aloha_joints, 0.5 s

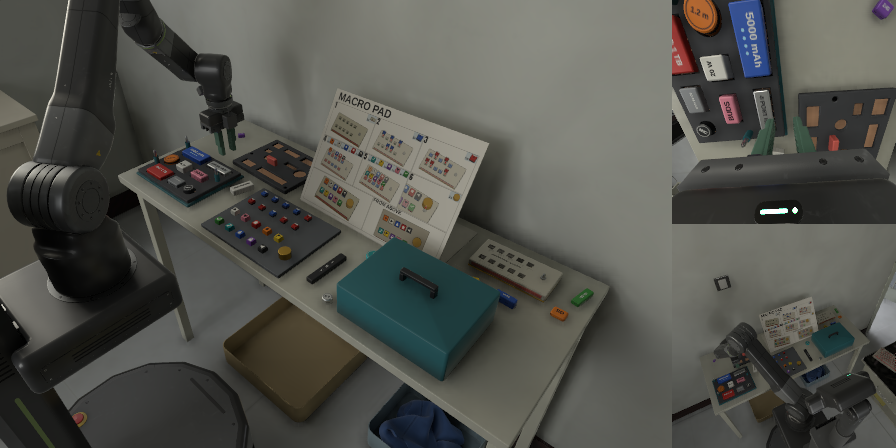R joints -31 51 82 0 48 -60, 551 218 77, -1 0 -100, 100 1 -1, 26. Torso joints 450. Base. Camera -122 -829 759, 57 54 -62, 68 -73 -1
[-0.537, 0.885, 1.425, 0.006, 0.835, -1.045, 0.24, 0.450, 0.000, 0.000, 0.000]

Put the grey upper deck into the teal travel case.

[-0.378, 0.971, 1.256, -0.003, 0.910, -1.179, 0.24, 0.450, 0.000, 0.000, 0.000]
